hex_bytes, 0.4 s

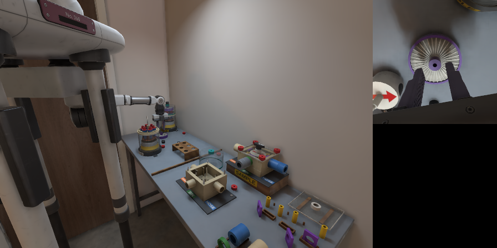R -203 427 1217, 0 100 0, 88 0 47, 34. Base. Camera 491, -1 31 95, 100 2 0

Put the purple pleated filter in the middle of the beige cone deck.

8008018EA800800800B14800800800
